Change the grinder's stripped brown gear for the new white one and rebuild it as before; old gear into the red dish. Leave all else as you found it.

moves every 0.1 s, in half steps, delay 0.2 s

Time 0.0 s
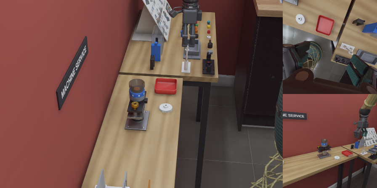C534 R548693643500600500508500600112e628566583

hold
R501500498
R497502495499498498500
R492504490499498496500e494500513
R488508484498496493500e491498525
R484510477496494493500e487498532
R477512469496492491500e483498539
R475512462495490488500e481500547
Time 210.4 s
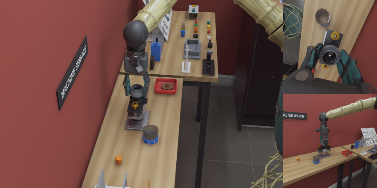C534 R495708574500600500401500514055e569618663

R501510498
R501510498
R502510501
R502510501
R500510500
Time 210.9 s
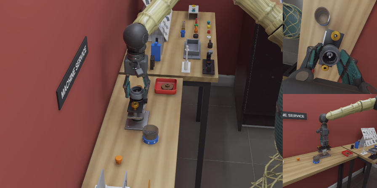C534 R495711574500600500401500514055e568619663

R501510498
R501510498
R500508500
hold
hold
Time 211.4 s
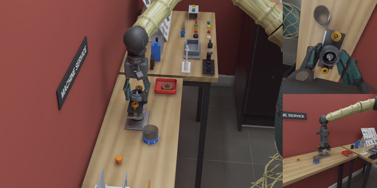C534 R495714574500600500401500514055e567619662

R500500500
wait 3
R501500498500500500517
hold
hold
R500500500
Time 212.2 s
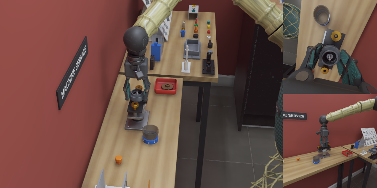C534 R495714574500600500401500514071e567619662

R500492500
R500474500
R501456498500498500500
R500448492500496500500
R495456474500486500466e497492482
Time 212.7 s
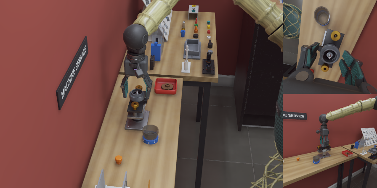C534 R495709574500600500401500513072e569617662

R485474442501470498500e473508462
R480496416502456499500e454520440
R474514398500446500500
R476526392500442500500
R476534392500442500500e444542416
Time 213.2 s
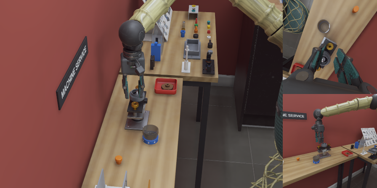C534 R490704558500600500402501482038e561619650

R474540391498444499500e446550419
R475546394498444499500e450552418
R478550401499446502500e456550417
R480554407499450502500e461554423
R482556421498458501500e467552433
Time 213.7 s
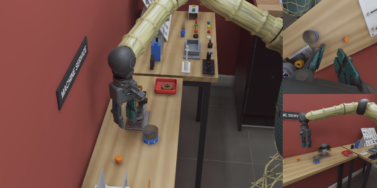C534 R483714529501600501424501435038e547632627

R485554440498468501500e475544448
R490546460499478502500e483536464
R495534480499488502500
R498524491
R499510498
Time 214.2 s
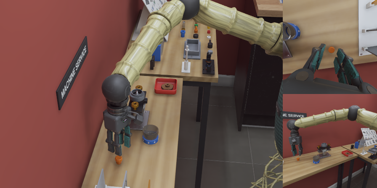C534 R479727515500600501443501418038e540643614

hold
hold
hold
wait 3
R498514499
R496528499
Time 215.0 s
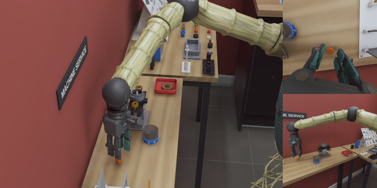C534 R479729515500600500444500417038e540644614

R496536499
R498536499
R500530500
R500520500
R500508500
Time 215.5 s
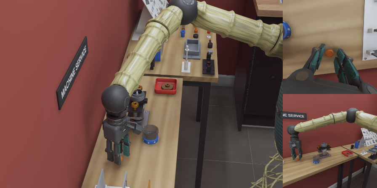C534 R479737515500600500444500417038e539647613

R502502501
R502500501500500500476
hold
hold
hold
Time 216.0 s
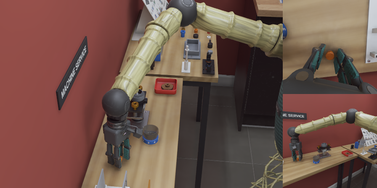C534 R479739515500600500443500417024e538648613

hold
R500498500500500500491
hold
hold
R500500500
Re497508503
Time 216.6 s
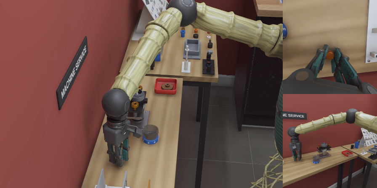C534 R479738515500600500444500417021e538648613

hold
R500488500500498500500
R501468502
R505442518500490500500
R511424542500478500500e517464550
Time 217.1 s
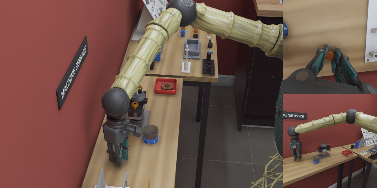C534 R479735515500600500444500417021e539647614

R517418567501464498500e521466576
R520420584501456498500e525468590
R522426593501450498500e529472597
R525432596501448498500e531480600
R526438601501446496500e533486598
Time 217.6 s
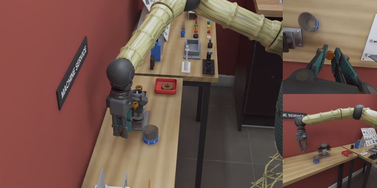C534 R483715533499600500475500403021e545638634

R525444604501444496500e537492599
R525450604501442498500e539498598
R526456602501444498500e541502594
R524470594501450498500e535508582
R520486578501456498500e531512569
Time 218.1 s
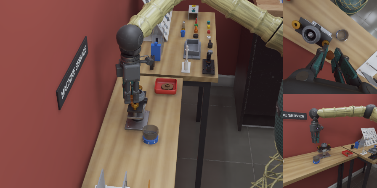C534 R491700560499600500526500403021e556636661

R514504556502468499500e522514550
R507516533502482499500
R503516513501492498500
hold
R502502501
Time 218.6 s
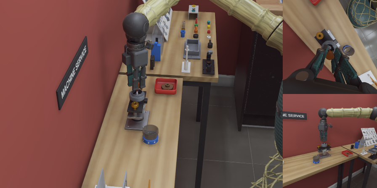C534 R494701573500600500549500413021e561639672

hold
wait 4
R500500500
R501502502
R501504502
R502508501
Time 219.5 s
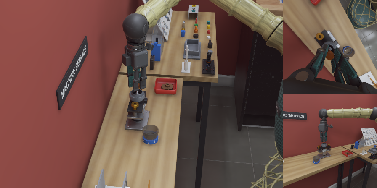C534 R495701574500600500549500413021e561639673

R501510498
R501510498
R500510500
R500510500
R500514500
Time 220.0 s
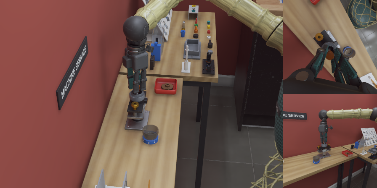C534 R495703574500600500549500413021e561640673

R498500499500500500500
R500500500
hold
hold
hold
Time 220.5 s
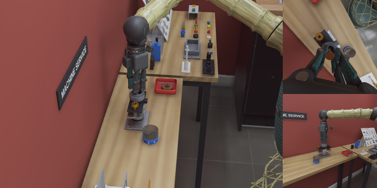C534 R495703574500600500549500413021e561639673

hold
R502502501
R503504503
R501504502
R498504501501500498500
R496504501
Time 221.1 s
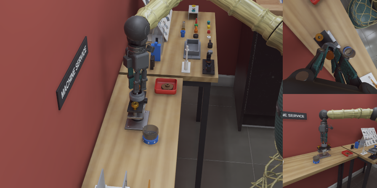C534 R495703574499600499549500413021e562639674

R494504498
R497504495
R502504494
hold
R504504499
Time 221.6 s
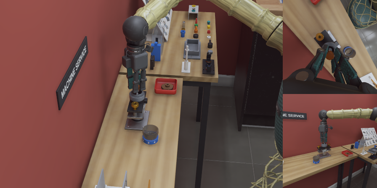C534 R494703574500600500549500413021e561639673

R504504501
R503504503
R501504502
R498504499
hold
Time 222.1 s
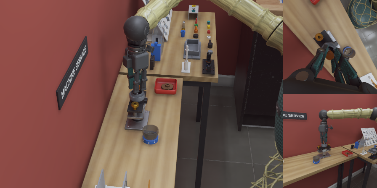C534 R495703574500600500549500413021e562639673

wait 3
R500506500
R500510500
R500512500
R500516500
R500520500
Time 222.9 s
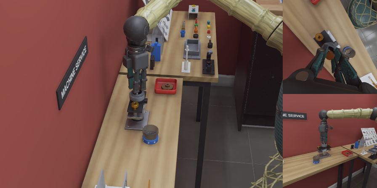C534 R495703574500600500549500413021e562639673

R498500499
hold
hold
hold
hold
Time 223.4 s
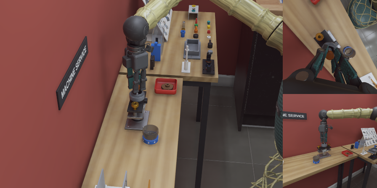C534 R495703574500600500549500413021e562639673

hold
R504502501
R505504504
R501504504
R495504503
R494504500
